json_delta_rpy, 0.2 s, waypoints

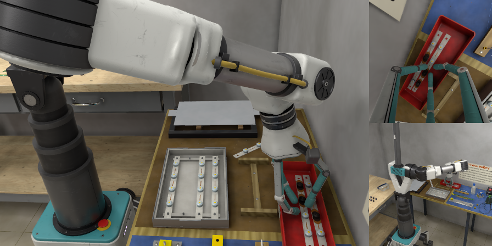R 634 -264 722, 26 -2 -96, -96 6 -26, 19, tips 0 -16 199, 13 8 199, -14 8 199. Camera 483 -774 1234, -12 84 -52, 99 9 -7

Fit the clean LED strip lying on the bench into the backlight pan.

{"arm": {"position": {"x": -4.4, "y": 0.0, "z": 28.3}, "rotation": {"roll": 0.2, "pitch": 0.4, "yaw": 0.0}, "thumb": {"thumb_x": 0.0, "thumb_y": -0.5, "thumb_z": -0.7}, "index": {"index_x": 0.1, "index_y": 0.1, "index_z": -0.1}, "middle": {"middle_x": -0.4, "middle_y": 0.1, "middle_z": 0.0}}}
